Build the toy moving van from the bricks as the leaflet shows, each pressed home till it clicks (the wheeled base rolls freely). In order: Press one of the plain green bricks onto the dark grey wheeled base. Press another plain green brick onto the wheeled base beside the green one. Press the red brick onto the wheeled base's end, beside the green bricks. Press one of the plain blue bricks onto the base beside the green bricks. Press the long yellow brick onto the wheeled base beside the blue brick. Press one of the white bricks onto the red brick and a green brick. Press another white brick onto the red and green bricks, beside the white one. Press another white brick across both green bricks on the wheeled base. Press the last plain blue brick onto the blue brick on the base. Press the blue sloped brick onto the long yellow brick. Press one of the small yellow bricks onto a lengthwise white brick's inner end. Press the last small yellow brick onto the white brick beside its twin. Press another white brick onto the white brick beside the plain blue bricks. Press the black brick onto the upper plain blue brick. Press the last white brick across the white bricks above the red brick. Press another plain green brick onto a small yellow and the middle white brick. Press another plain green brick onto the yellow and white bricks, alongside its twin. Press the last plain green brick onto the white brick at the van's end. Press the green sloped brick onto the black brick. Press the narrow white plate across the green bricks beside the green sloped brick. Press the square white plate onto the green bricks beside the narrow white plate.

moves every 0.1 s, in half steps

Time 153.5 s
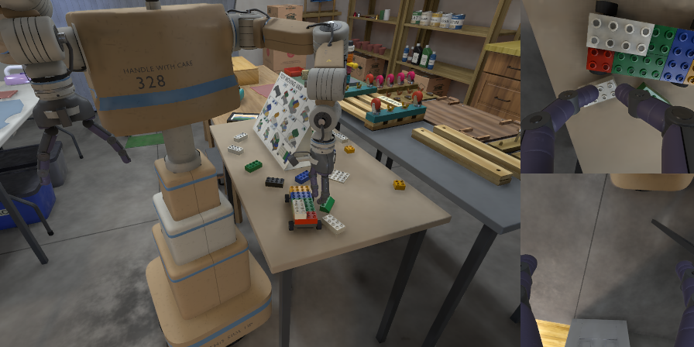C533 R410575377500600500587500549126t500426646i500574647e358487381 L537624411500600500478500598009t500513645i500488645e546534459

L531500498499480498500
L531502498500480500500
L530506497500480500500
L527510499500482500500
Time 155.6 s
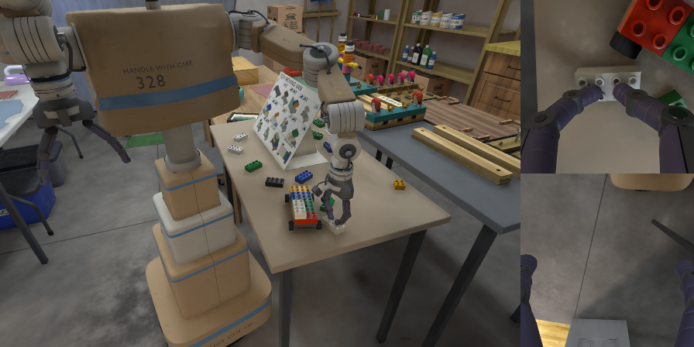C533 R410575377500600500587500549126t500426646i500574647e358487381 L549643409500600500449500586009t500514647i500488647e539547455

Li500506500
L498502504t500493499i500506499
L498498504t500493499i500507499
L498486505t500494497i500508496
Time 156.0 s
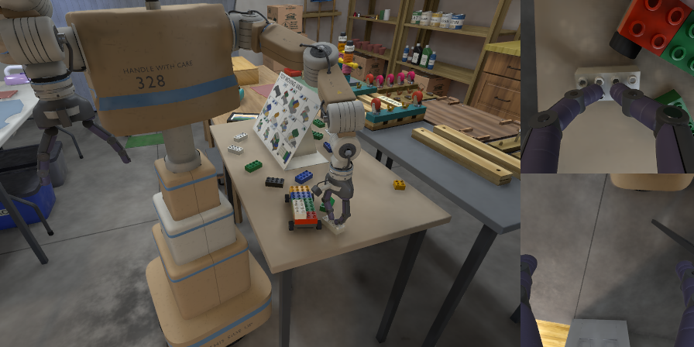C533 R410575377500600500587500549126t500426646i500574647e358488381 L549643409500600500449500586006t500511647i500488648e539547455

L498468505500502500500t500488494i500518492
L496442505500516500500t500483490i500527485
L490422503498530501500t500481490i500528484
L468412509500546500500e518430511
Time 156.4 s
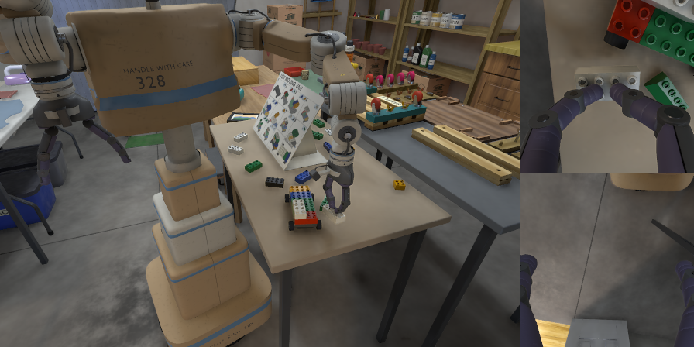C533 R410575377500600500587500549126t500426646i500574647e358487381 L547630409500600499463501593006t500510646i500488648e544540458

L443414514500554500500e514422504
L429440517500550500500e503438501
L431472516503542501500e494466490
L455500509503526501500
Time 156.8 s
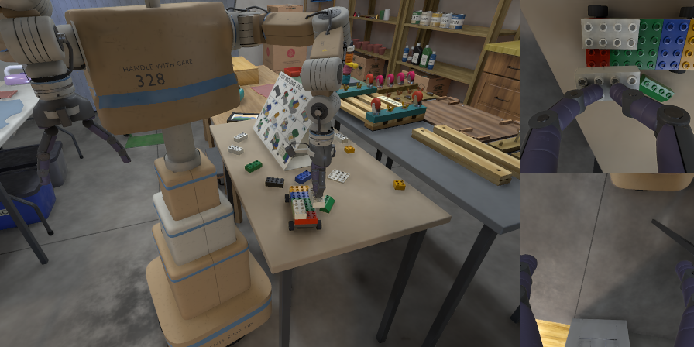C533 R410575377500600500587500549126t500426646i500574647e358487380 L535619411501600499495501600006t500510646i500488648e546527459

L479518507501512502500
L493512504
hold
hold
hold
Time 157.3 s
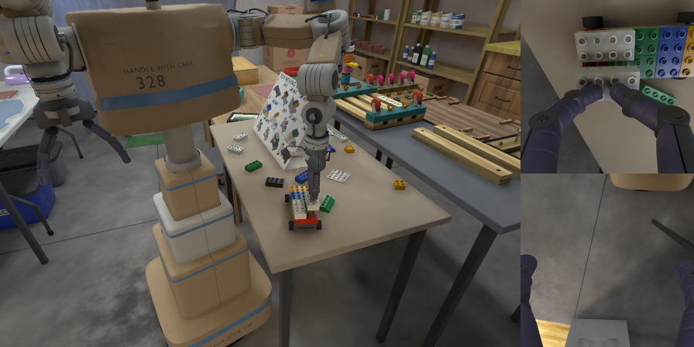C533 R410575377500600500587500549126t500426646i500574647e358487381 L532622412500600500500500600006t500510646i500488648e545529459

hold
hold
L499498503
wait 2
L499510503
L499524503497500499500
L499526503
